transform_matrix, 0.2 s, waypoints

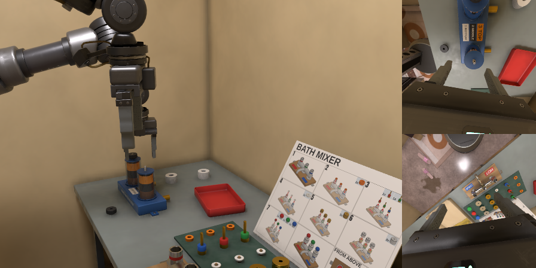R 524 -50 427, 0 0 -100, 0 100 0, 110. L 459 530 189, -1 0 -100, 98 20 0, 76. Base. Camera 630 -770 623, 2 96 -27, 100 -3 -2
right matrix: -1.000 0.000 0.000 0.524 0.000 1.000 0.001 -0.050 0.000 0.001 -1.000 0.427; gripper: 0.110
left matrix: -0.197 0.980 -0.005 0.459 0.980 0.197 0.002 0.530 0.003 -0.005 -1.000 0.189; gripper: 0.076
base: 0.000 0.000 0.000

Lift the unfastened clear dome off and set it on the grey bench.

right matrix: -1.000 0.000 0.000 0.525 0.000 1.000 0.000 -0.050 0.000 0.000 -1.000 0.427
left matrix: -0.102 0.995 0.003 0.471 0.995 0.102 0.004 0.536 0.003 0.004 -1.000 0.152
